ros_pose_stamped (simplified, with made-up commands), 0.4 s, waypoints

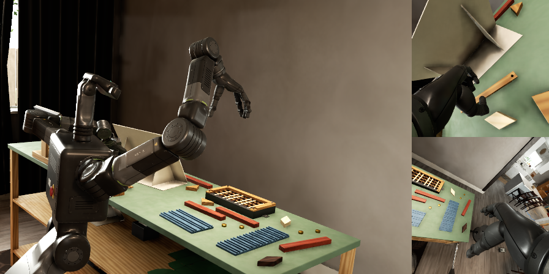R 421 -273 1362, 0 0 -100, 100 0 0, 96, tips 15 -12 123, 21 106 124, 4 106 125, -13 107 122, -28 104 102. L 299 594 957, -8 12 -99, -92 -39 2, 21, tips 17 -21 106, 17 -72 107, 7 -44 74, -10 -40 66, -22 -39 59. Base. Camera -291 -1600 1572, 43 88 -19, 90 -42 7
right_pose: {position: {x: 0.4210, y: -0.2727, z: 1.3622}, orientation: {x: -0.707, y: -0.707, z: 0.001, w: 0.001}}
right_gripper: {position: 0.0960}
right_thumb: {thumb_x: 0.0149, thumb_y: -0.0121, thumb_z: 0.1230}
right_index: {index_x: 0.0211, index_y: 0.1057, index_z: 0.1242}
right_middle: {middle_x: 0.0039, middle_y: 0.1063, middle_z: 0.1253}
right_ring: {ring_x: -0.0125, ring_y: 0.1067, ring_z: 0.1216}
right_little: {little_x: -0.0282, little_y: 0.1044, little_z: 0.1022}
left_pose: {position: {x: 0.2986, y: 0.5938, z: 0.9572}, orientation: {x: -0.831, y: 0.551, z: 0.067, w: 0.030}}
left_gripper: {position: 0.0213}
left_thumb: {thumb_x: 0.0166, thumb_y: -0.0214, thumb_z: 0.1062}
left_index: {index_x: 0.0169, index_y: -0.0718, index_z: 0.1073}
left_middle: {middle_x: 0.0065, middle_y: -0.0437, middle_z: 0.0742}
left_ring: {ring_x: -0.0099, ring_y: -0.0401, ring_z: 0.0658}
left_little: {little_x: -0.0215, little_y: -0.0387, little_z: 0.0592}
base: {forward: 0.0000, left: 0.0000, turn_left: 0.000}

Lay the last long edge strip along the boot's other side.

right_pose: {position: {x: 0.4206, y: -0.2721, z: 1.3624}, orientation: {x: -0.707, y: -0.707, z: 0.001, w: 0.001}}
right_thumb: {thumb_x: 0.0149, thumb_y: -0.0120, thumb_z: 0.1231}
left_pose: {position: {x: 0.2957, y: 0.6575, z: 0.9207}, orientation: {x: -0.831, y: 0.556, z: 0.008, w: 0.006}}
left_thumb: {thumb_x: 0.0165, thumb_y: -0.0214, thumb_z: 0.1061}
left_middle: {middle_x: 0.0065, middle_y: -0.0430, middle_z: 0.0737}
left_ring: {ring_x: -0.0100, ring_y: -0.0402, ring_z: 0.0658}
left_little: {little_x: -0.0214, little_y: -0.0388, little_z: 0.0589}
base: {forward: 0.0000, left: -0.0001, turn_left: 0.000}
